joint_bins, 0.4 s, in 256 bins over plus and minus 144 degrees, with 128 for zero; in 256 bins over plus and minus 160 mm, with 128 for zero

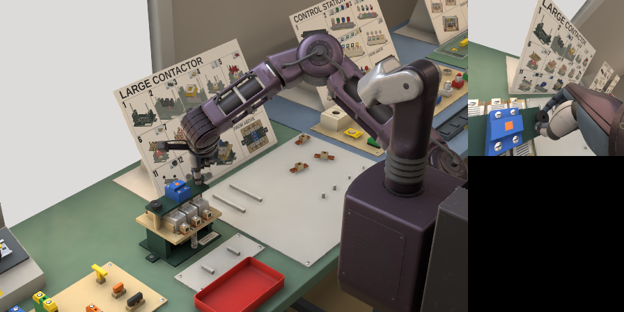R joints 125 2 -129 89 96 -77 122, 539 -10 134, 0 0 -100, 69 -72 0, 10, tips 12 24 104, 13 55 105, 5 36 59, -9 34 53, -17 33 48. Torso joints 607. Base. Camera -394 896 979, 58 -63 -52, -74 -67 -1

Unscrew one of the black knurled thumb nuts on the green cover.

126 142 133 141 111 143 103 0 129 129 128 128 128 128 128 128 126 128 128 126 128 128 127 128 128 128 128
